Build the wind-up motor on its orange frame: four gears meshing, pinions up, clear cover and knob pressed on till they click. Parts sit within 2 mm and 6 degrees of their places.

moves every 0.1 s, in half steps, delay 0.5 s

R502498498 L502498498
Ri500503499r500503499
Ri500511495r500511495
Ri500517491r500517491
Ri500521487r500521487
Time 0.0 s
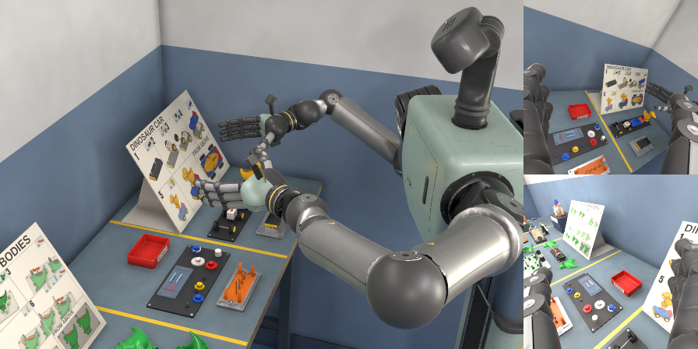C530 R485703646419510443442500582126t500425645i523574647m500574647r477574647e606723656 L486667542438507578573468561126t500576645i523426647m500426647r477426647e549637415

Ri500516489r500516489
Ri500511492r500511492
Ri500507495r500507495
hold
Ri500502498r500502498
R502500498504496504500t500504500m500496500
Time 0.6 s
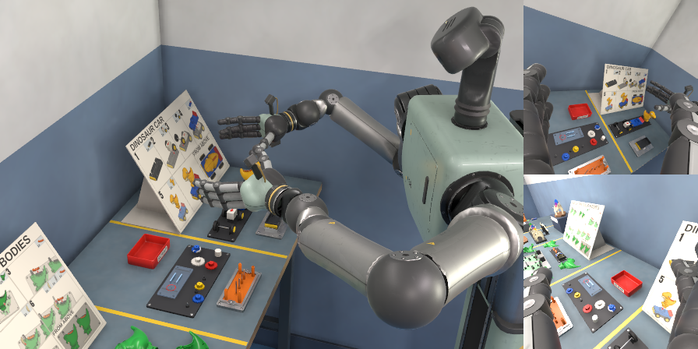C530 R485703646419510443442500582126t500425645i523589639m500574647r477589639e606723656 L485667542438507578573468561126t500576645i523426647m500426647r477426647e549637415

R501504494511492507500t500507500m500493500
R497510490521484512500t500510500m500490500
R495514486530478517500t500511500m500490500
R492518485539472524500t500509500m500490500
R492522481547464532500t500508499m500490499
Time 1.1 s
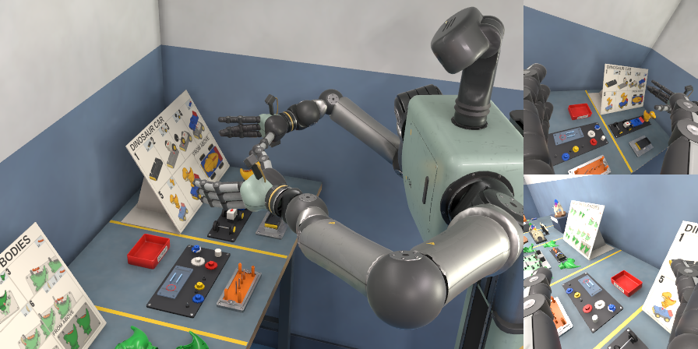C530 R485703646419510442442500581126t500425645i523601631m500574647r477601631e606723656 L485667542438507578573468561126t500576645i523426647m500426647r477426647e549637415

R492524479552460537500t500506499m500489499
R492524479552460541500t500506500m500489500
R492524479552460543500t500507500i500505496m500489498
R492522479552460543500t500508500m500489494
R492520479552460543500t500509500m500489489
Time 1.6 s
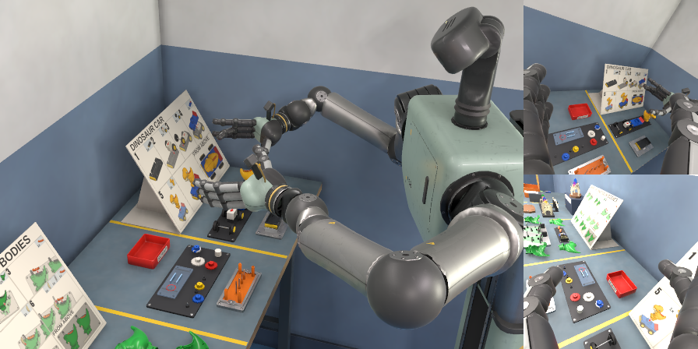C530 R484707643429514431430470565102t500438646i523598633m500558647r477598633e603716663 L485667542438507578573468561126t500576645i523426647m500426647r477426647e549637415

R492520479553458545500t500509499m500490487
R492520479551458545500t500509496m500490490e457404530
R492520479549458546500t500509493m500496495
R494518478544462542500t500509490m500497498 L504498498
R496514484540468536500t500509487m500498499e468450505
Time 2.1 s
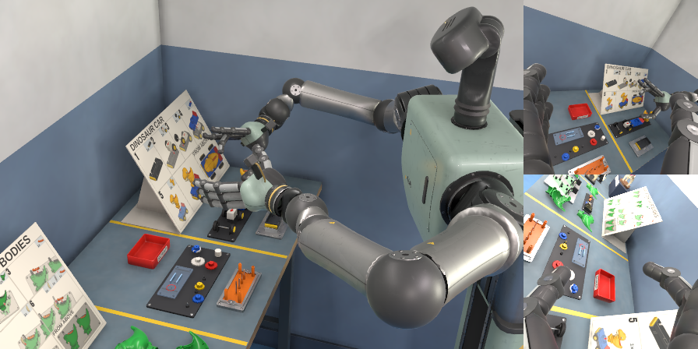C530 R481715637450529418437423511075t500447645i523601631m500540643r477598633e593697677 L485667542438507578573468561126t500576645i523426647m500426647r477426647e549637415

R498514484535470531500t500509490e471488495
R496514482539466534500t500508497i500500499m500494498r500504496e465510491
R496518478544460540500t500495505i500501499m500499500r500505496
R496520474548454542500t500496501
R496520474550454541500t500501497
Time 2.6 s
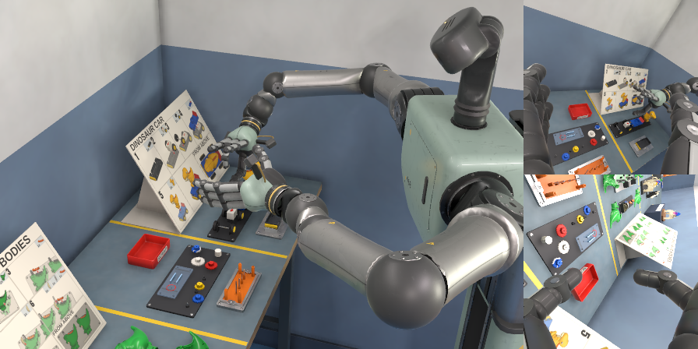C530 R478720632465547419475412460052t500460639i523602630m500530631r477598633e581673684 L485667542438507578573468561126t500576645i523426647m500426647r477426647e549637415

R496518476550454539500
R496518476552452539500t500504498m500493498r500501499
R494518476552452537500t500511496i500499501m500481491r500498502
R494520475552452535500t500502500i500502498m500502501r500502498
R496520474551450533500r500502498
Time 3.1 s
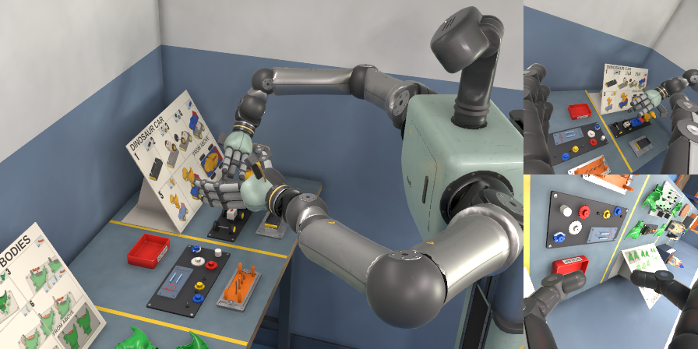C530 R476727628472568432528438427044t500465632i523600631m500527630r477601631e573674682 L486667542438507578573468561126t500576645i523426647m500426647r477426647e549636415

R496520474553450531500t500497501
R496520476555450527500i500503497m500505501r500503497e460502484
R496520476557452525500r500503497e454488482
R494520475558452523500e448484479
R494522475558452521500e441482472
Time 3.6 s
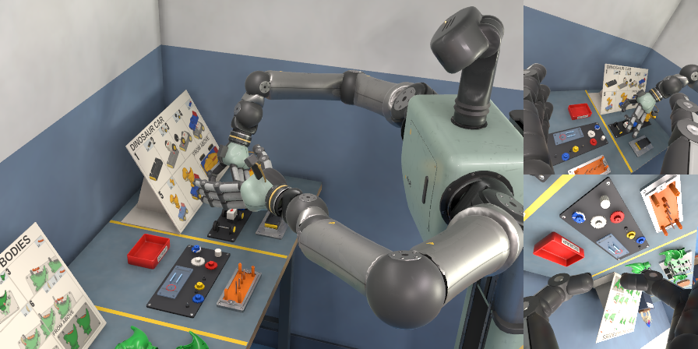C530 R474733622470585457574492433029t500473628i523600631m500520628r477601631e565677679 L486667542438507578573468561126t500576645i523426647m500426647r477426647e549636415

R494522475558452517500e434480464
R496522476559456512500e428476459
R498520478555460509500e429480455
R498516482545468506500e439480456
R499514486536476503500e446480457
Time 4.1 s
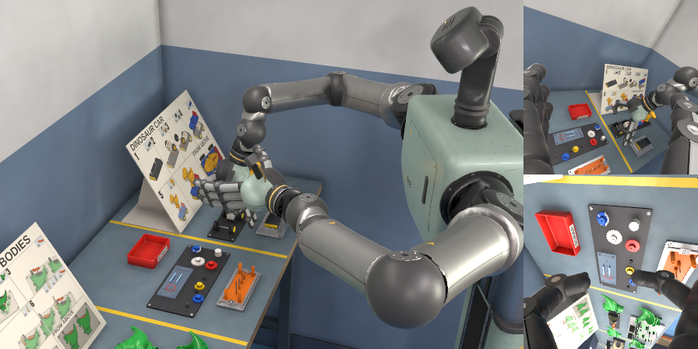C530 R472739617463592485591533476040t500471629i523600631m500528631r477600631e554676674 L486666542438507578573468561126t500576645i523426647m500426647r477426647e549636415

R499508492528484501500e454480462
R502504496516492500500e471486475
hold
hold
R502500500
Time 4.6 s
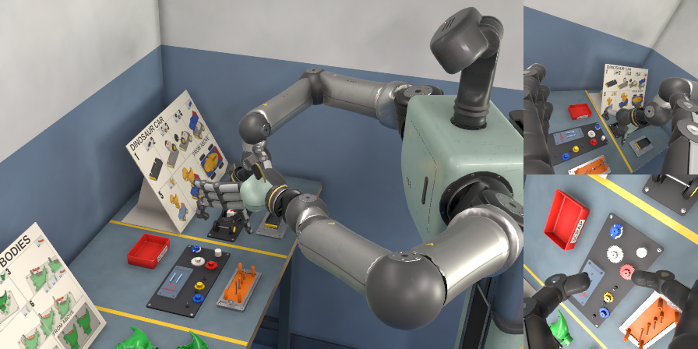C530 R470745612454587514586540532040t500470629i523600631m500528631r477600631e537670665 L485666542438507578573468561126t500576645i523426647m500426647r477426647e549636415

hold
R500498498498502496500
R496496498493504491500e496488496
R487494495488508483500e487470491
R482494496484512475500e483464486
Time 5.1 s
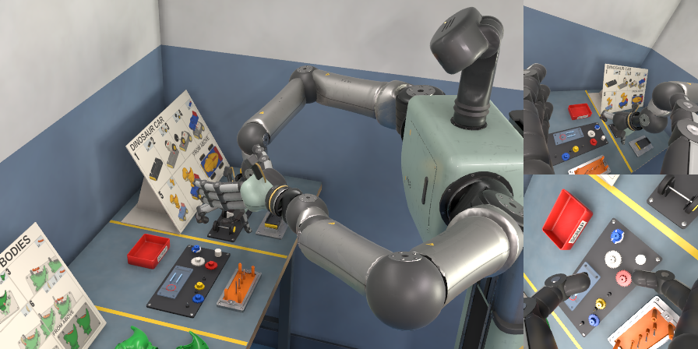C530 R470746611452585522583536543040t500470629i523600631m500528631r477600631e531667659 L486666542438507578573468561126t500576645i523426647m500426647r477426647e549637415

R475500494479516468500e475464474
R471512495476520462500t500502500i500502498m500499500r500502498e466466461 Le498500502
R471528493478520462500e459476448
R471548493480520464500t500506498i500501499m500492497r500501499e454492436
R479570494485516471500t500501500i500503497m500498500r500503497e457508434
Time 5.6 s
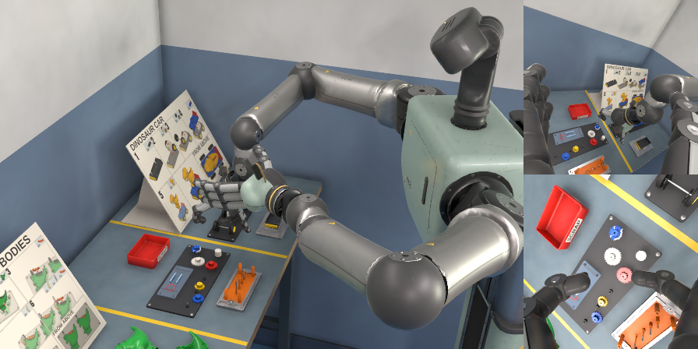C530 R468746610461590518587531538040t500470629i523600631m500528631r477600631e530664658 L486666542438507578573468561126t500576645i523426647m500426647r477426647e549637415

R488582497490510481500t500504499i500502498m500493498r500502498e467534445
R494572499495506490500t500499501i500504496m500502501r500504496e480538460
R502562500498502496500i500503497m500502501
R502536500i500503498r500504496
hold
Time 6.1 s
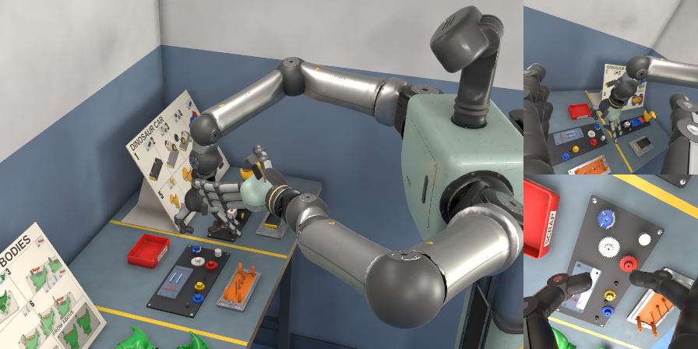C530 R460755608495600504598504517033t500474628i523599632m500524629r477599632e521657647 L485667542438507578573468561126t500576645i523426647m500426647r477426647e548636415

Ri500504496
Ri500502498
hold
hold
hold
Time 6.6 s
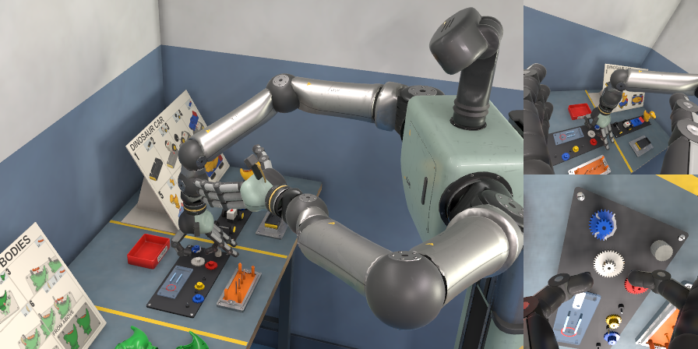C530 R459771608502600500599498514034t500473629i523600632m500525630r477599632e516665638 L486666542438507578573468561126t500576645i523426647m500426647r477426647e549636415

R504496500
hold
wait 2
R502512500
R502524500
R502526500
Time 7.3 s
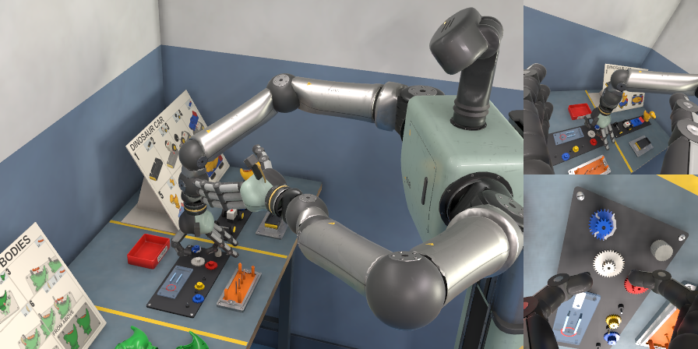C530 R459770608502600500599498514035t500473629i523602629m500525630r477599633e516665639 L486667542438507578573468561126t500576645i523426647m500426647r477426647e549636415

R500520500
R502512500
R502506500t500502500m500499500
R502502500t500505500m500495500
Rt500505500
Rt500504500m500495500
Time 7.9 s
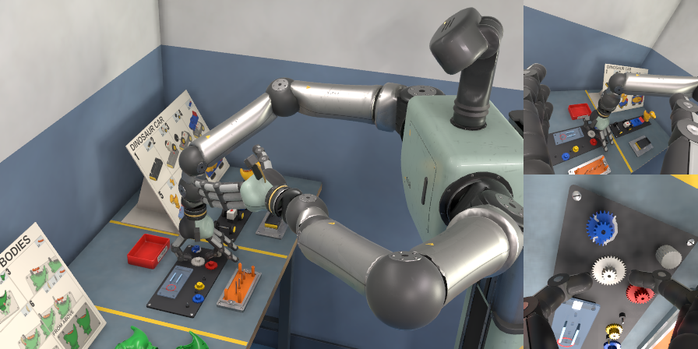C530 R459774608502600500599498514035t500473629i523602629m500525630r477599633e516667637 L486667542438507578573468561126t500576645i523426647m500426647r477426647e549636415

Rt500499500m500499500r500504497
Rt500501499i500497503m500496498r500502498
Ri500494505r500499501
Rt500502499i500494505m500495499r500495504
Ri500494505r500494505
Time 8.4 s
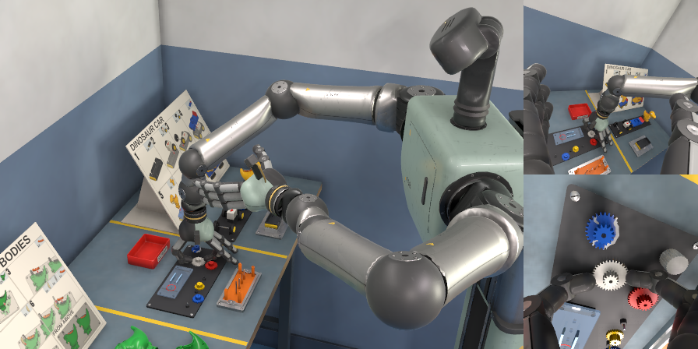C530 R459776608502600500599498514029t500476629i523602629m500522631r477599633e515668637 L486666542438507578573468561126t500576645i523426647m500426647r477426647e549636415

Ri500494505
Rr500496503
R502496500i500499501
R504474498500502500500
R507450493m500496498r500498501
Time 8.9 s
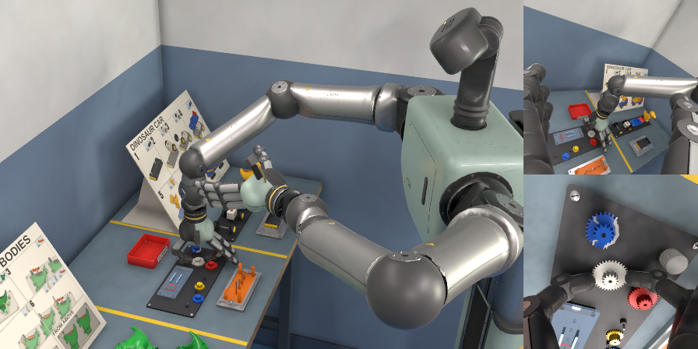C530 R459776608502600500599498514028t500476629i523598633m500522630r477599633e515668637 L486666542438507578573468561126t500576645i523426647m500426647r477426647e549636415

R522434476500508500500
R538434456500518500500r500498501
R552448435500524500500r500496502
R563470426500528500500e493478495
R567486419500530500500e488482483
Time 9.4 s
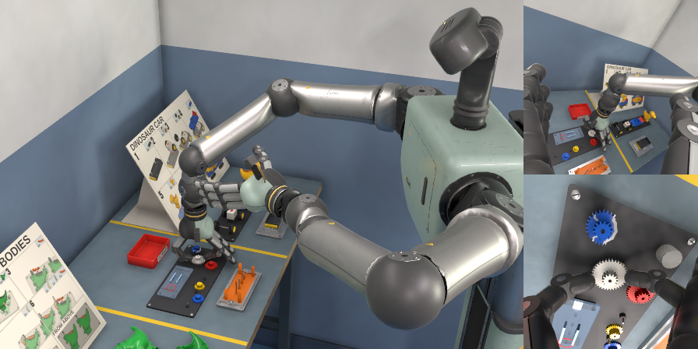C530 R459773607502600500599498513028t500475629i523594637m500521631r477593637e516667637 L485667542438507578573467561126t500576645i523426647m500426647r477426647e549636415

R568496415500532500500
R567502421500530498500
R558504432498526498500
R542508452498518500500t500504498m500496498r500499501
R527512469500510500500
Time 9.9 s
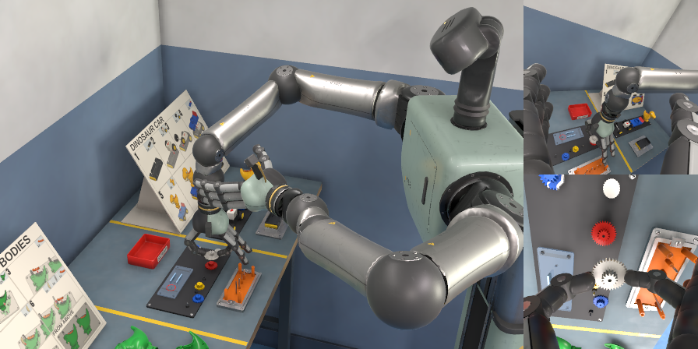C530 R469761595501600500600499497028t500475629i523594637m500521631r477588640e517660641 L486666542438507578573468561126t500576645i523426647m500426647r477426647e549636415

R513510487
R506504497500502498500
hold
hold
R500500502
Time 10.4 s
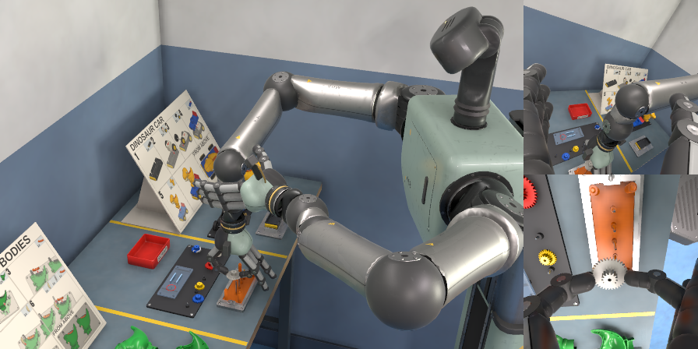C530 R485762574501600499596499471028t500476629i523594637m500521631r477587640e514662636 L486667541438507578573468561126t500576645i523426647m500426647r477426647e549636415

R500504502
R502508502
R502510500
R502514500
R502522500
R502526502
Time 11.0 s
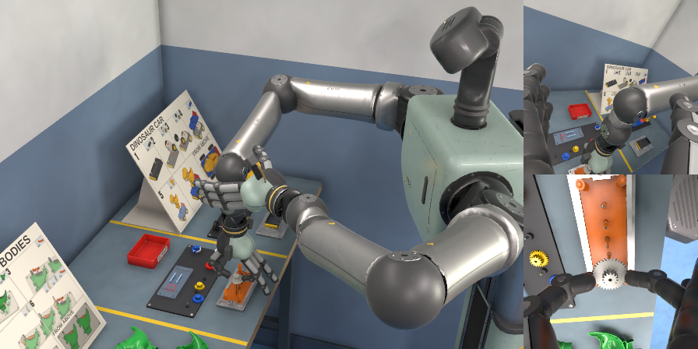C530 R486763574502600499595498470028t500476629i523594637m500521631r477586641e514663634 L486666542438507578573468561126t500576645i523426647m500426647r477426647e549636415

R502526502
R502522502
R502522500
R502518500
R502510500t500502500m500496499
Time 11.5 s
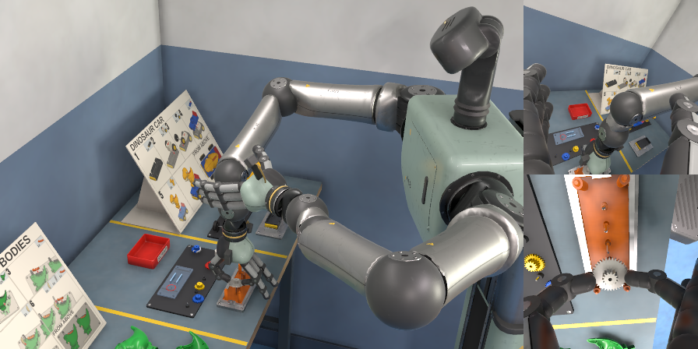C530 R486767574502600500595498470027t500476629i523594637m500521630r477586641e514666634 L486666541438507578573468561126t500576645i523426647m500426647r477426647e549636415

R502502502t500501500m500499500
Rt500499500m500501500
hold
Rt500498500m500502500
Rt500497500i500504497m500504500r500507495
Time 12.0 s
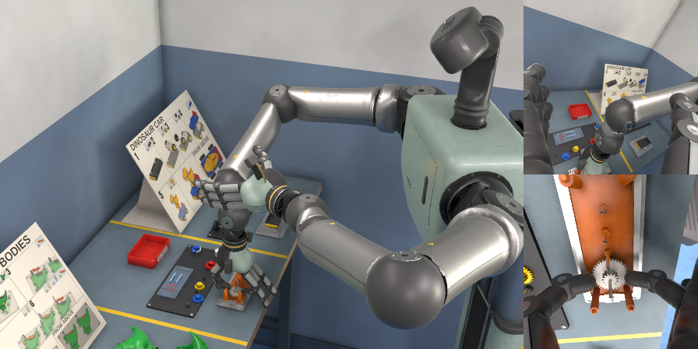C530 R486774574502600500595498470027t500476629i523594637m500521630r477586641e514669632 L486666541438507578573468561126t500576645i523426647m500426647r477426647e549636415

Ri500505495r500511492
Ri500505496r500512491
Ri500504497r500509494
Ri500507494r500506496
Ri500504496r500504497
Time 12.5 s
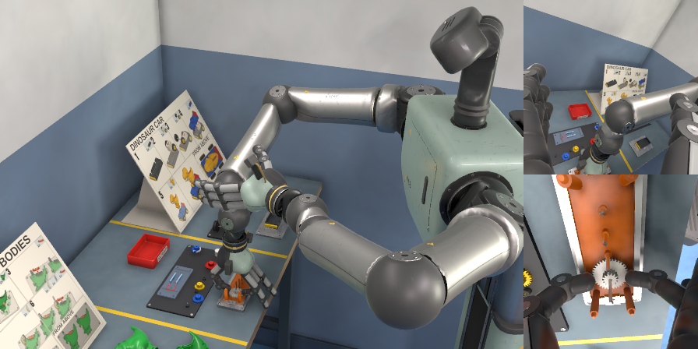C530 R486774574502600500595498470029t500475629i523594637m500522631r477586641e514670633 L486666541438507578573468561126t500576645i523426647m500426647r477426647e549636415

Ri500503497
hold
hold
R500476502t500501500m500499500
R498454504500496502500t500503499i500497503m500495498r500498502
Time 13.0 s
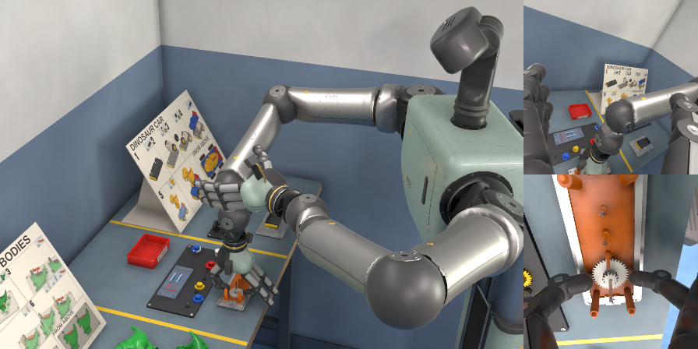C530 R486774574502600500595498470035t500473629i523598633m500525631r477600631e514670633 L486667541438507578573468561126t500576645i523426647m500426647r477426647e549636415

R491452515500484502500t500501500i500501500m500499500r500500499
R487464527500472500500t500502500i500498501m500497499r500499501
R476478542500458498500t500500501i500501499m500501501r500501499e506474516
R467492555500448500500t500501500m500498500e508474517
R464498560500442500500i500503498m500501501r500503497
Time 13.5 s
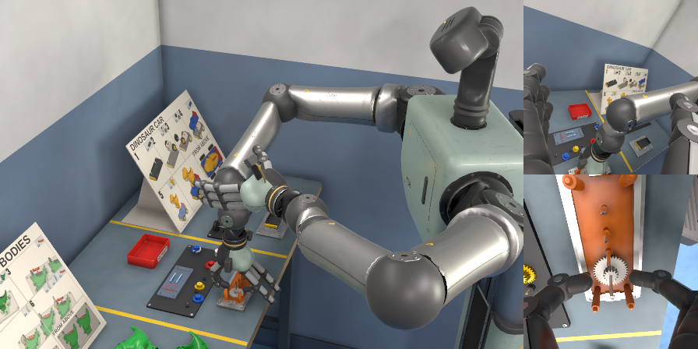C530 R486772574502600500595498470035t500473629i523602630m500525631r477602629e514669633 L485667541438507578573468561126t500576645i523426647m500426647r477426647e549636415

R464498562500440500500i500504496
R466500562500442500500i500502498
R463498558500442500500r500503497
R469502551500450500500
R476508541500460500500
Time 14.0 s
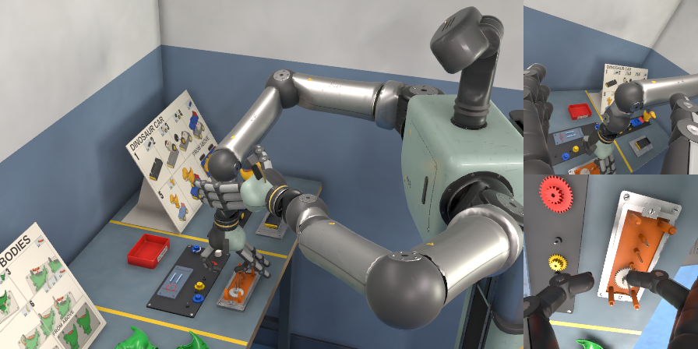C530 R481765582502600500600498500031t500474629i523599632m500523630r477600631e515661638 L486666541438507578573468561126t500576645i523426647m500426647r477426647e549636415

R486518525500474500500
R493524513500486502500
R498518504
hold
R504498500500500500500
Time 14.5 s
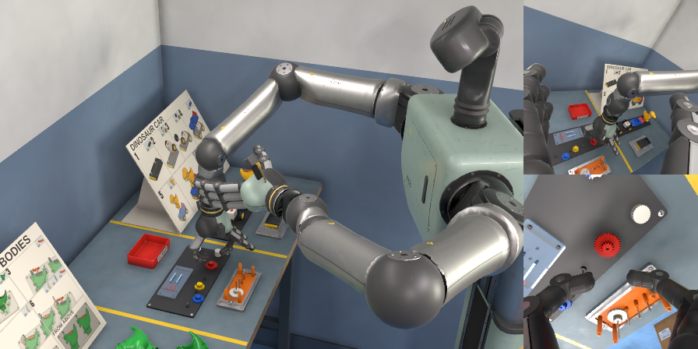C530 R470765599502600501585498553031t500475629i523602629m500523631r477600631e517658641 L486667542438507578573468561126t500576645i523426647m500426647r477426647e549636415

hold
R502500500
R502508500
R502516498
R502520498
R502518500
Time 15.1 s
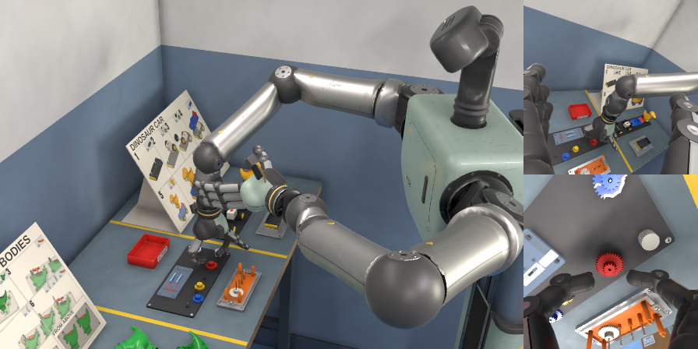C530 R468769602501600501579499561031t500475629i523602629m500523631r477600631e517660641 L486666542438507578573468561126t500576645i523426647m500426647r477426647e549636415

R504514502
R504508500t500502501m500498500r500502498
Rt500505501m500495500
Rt500505500m500495500
Rm500495500
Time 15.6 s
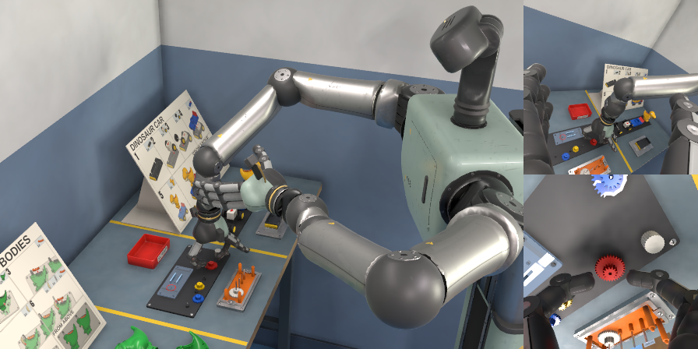C530 R468772602502600501579498561031t500475629i523602629m500523631r477600631e517661640 L486667542438507578573468561126t500576645i523426647m500426647r477426647e549636415

Rt500499499m500499499
Rt500501498i500497502m500496497r500501499
Ri500494505r500499501
Rt500503499i500494505m500496499r500497502
Ri500494505m500496499r500497502
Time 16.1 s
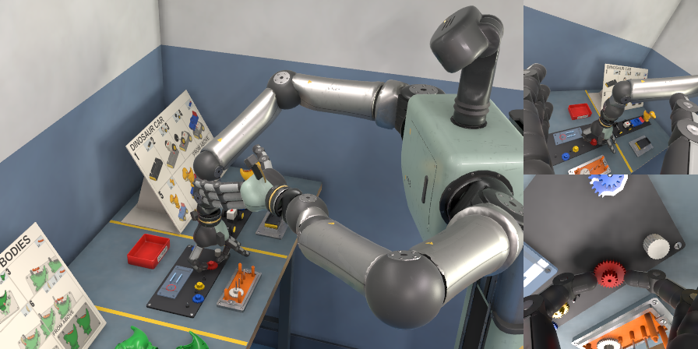C530 R468775602501600501579499561025t500478629i523602629m500520631r477599632e517663640 L486666542438507578573468561126t500576645i523426647m500426647r477426647e549636415

Ri500494505r500497502
Ri500493505r500494504
R502494500r500494504
R502474500
R504452496500504500500i500498501m500495498r500495503
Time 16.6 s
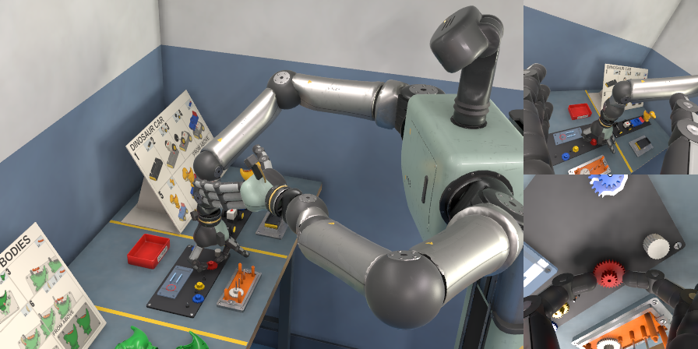C530 R469775602501600501579498561024t500477629i523598633m500519630r477597634e517663640 L486667542438507578573468561126t500576645i523426647m500426647r477426647e549636415

R513444487500514500500
R526450473500524500500i500498501
R538466456500538500500e498488500
R549484445500548500500e495496492
R553496441502552500500e491510485
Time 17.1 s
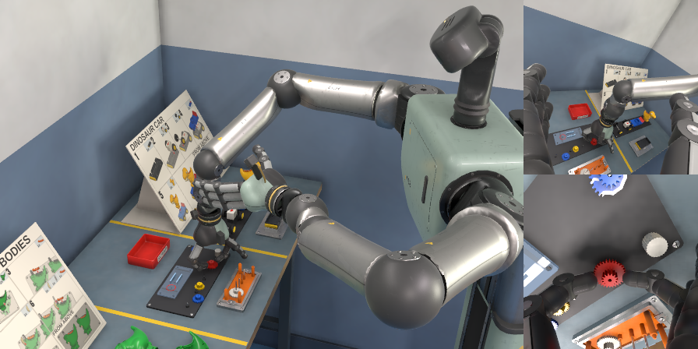C530 R469773602501600501579499561024t500477629i523590639m500519631r477590639e517662640 L485667542438507578573468561126t500576645i523426647m500426647r477426647e549636415

R552498439500552500500
R547502445500546500500
R538504458500538500500
R527510471500526500500
R516512482500516500500
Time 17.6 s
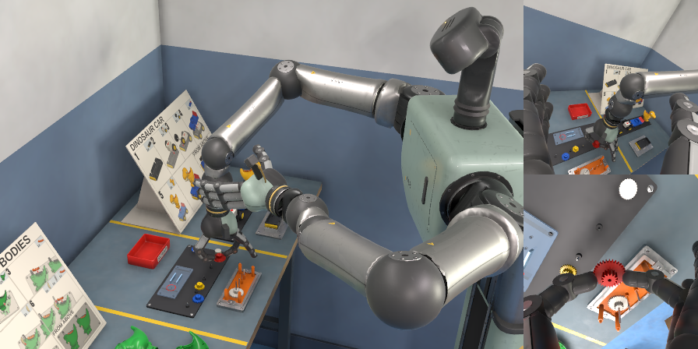C530 R474763594501600500591499542024t500477629i523588640m500519631r477587640e518657642 L486667542438507578573468561126t500576645i523426647m500426647r477426647e549636415

R509510493
hold
hold
hold
R504502502494500503500
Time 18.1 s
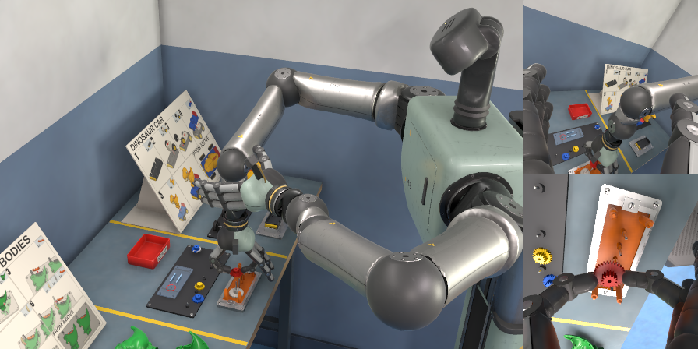C530 R486764580501600500600499500023t500478629i523587640m500519630r477587640e516661639 L486666541438507578573468561126t500576645i523426647m500426647r477426647e549636415

R506506501489502507500
R506508503
R504508502
R502514500
R502520500
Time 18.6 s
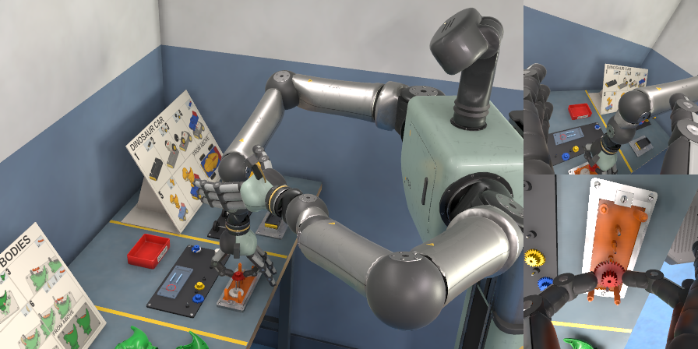C530 R487765579501600500600499497023t500477629i523587640m500519630r477587640e516662638 L486666541438507578573468561126t500576645i523426647m500426647r477426647e549636415

R502524500
R502522500
R502516500
R502506500m500497499
R502500500t500501500m500499500
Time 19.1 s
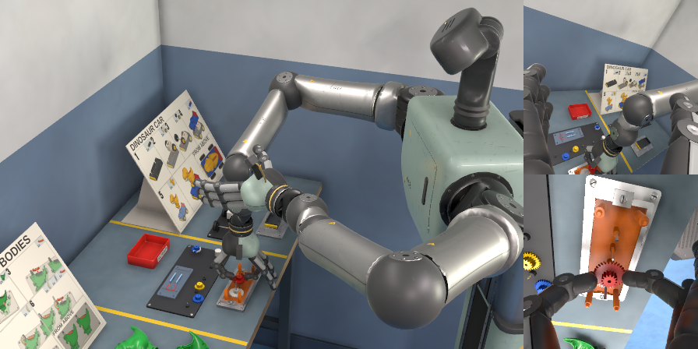C530 R488769579498600495600501496024t500477629i523587640m500519630r477587640e518664642 L486666542438507578573468561126t500576645i523426647m500426647r477426647e549636415

Rt500499500m500501500
hold
Rt500498500m500502500
Rt500497500i500507496m500504500r500507496
Rt500498500i500511493m500504500r500511492
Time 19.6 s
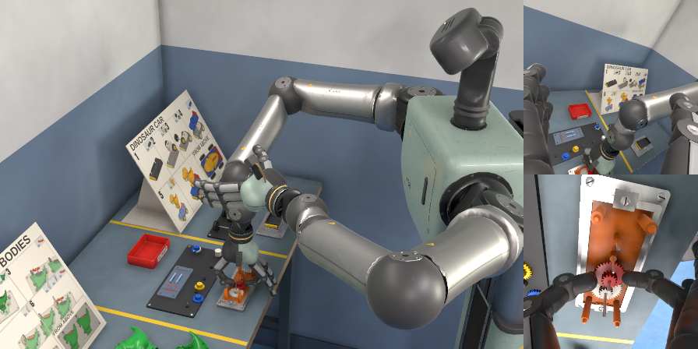C530 R488773579498600495600501496024t500478629i523587640m500519631r477587640e518667641 L486667542438507578573468561126t500576645i523426647m500426647r477426647e549636415

Ri500511492r500512491
Rr500509493
Ri500504497
Ri500504496r500503497
Rr500501499
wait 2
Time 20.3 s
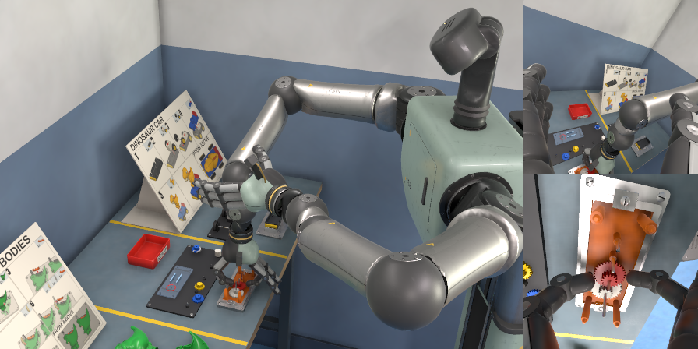C530 R488773579498600495600501496030t500475629i523598633m500523631r477598633e518667641 L486666542438507578573468561126t500576645i523426647m500426647r477426647e549636415

R500474500t500501500m500499500
R496450498500504500500t500503499i500497503m500496499r500497503
R481442492500518500500t500501500i500501500m500499500r500501500
R466452485502532498500t500503499i500498502m500496499r500498502
R450470479502544496500t500501500i500501499m500500501r500501499e478488458
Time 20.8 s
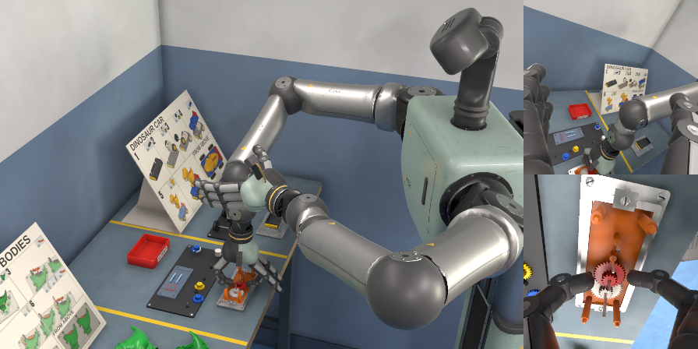C530 R488773579498600495600501496031t500475629i523602629m500523631r477602629e518667641 L486667542438507578573468561126t500576645i523426647m500426647r477426647e549636415

R439488476502554496500i500501499e470498443
R433498474504560496500m500501500e474496434
R433502474504560498500i500503497r500502498e471494426
R442508477502552500500e478504436
R454520482502542500500
